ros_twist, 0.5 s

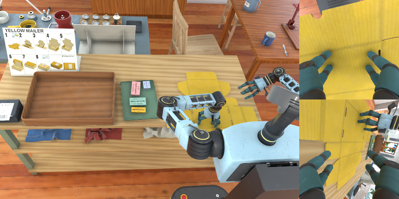R 548 -195 108, -10 78 -61, -17 59 79, 80, tips 19 -48 131, 19 48 131, -19 48 131, -19 -48 131. L 402 38 17, 0 0 -100, 21 98 0, 80, tips 19 48 131, 19 -48 131, -19 -48 131, -19 48 131. Base. Camera -372 525 1275, 60 -10 -79, -7 -99 7

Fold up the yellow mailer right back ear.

right_twist: {linear: {x: 0.011, y: 0.005, z: 0.006}, angular: {x: 0.10, y: 0.10, z: -0.19}}
right_gripper: {position: 0.080}
right_thumb: {thumb_x: 0.000, thumb_y: 0.000, thumb_z: 0.000}
right_index: {index_x: 0.000, index_y: 0.000, index_z: 0.000}
right_middle: {middle_x: 0.000, middle_y: 0.000, middle_z: 0.000}
right_ring: {ring_x: 0.000, ring_y: 0.000, ring_z: 0.000}
left_twist: {linear: {x: -0.001, y: -0.001, z: -0.006}, angular: {x: 0.00, y: 0.00, z: 0.01}}
left_gripper: {position: 0.081}
left_thumb: {thumb_x: 0.000, thumb_y: 0.000, thumb_z: 0.000}
left_index: {index_x: 0.000, index_y: 0.000, index_z: 0.000}
left_middle: {middle_x: 0.000, middle_y: 0.000, middle_z: 0.000}
left_ring: {ring_x: 0.000, ring_y: 0.000, ring_z: 0.000}
cmd_vel: {linear: {x: 0.000, y: 0.000}, angular: {z: 0.000}}
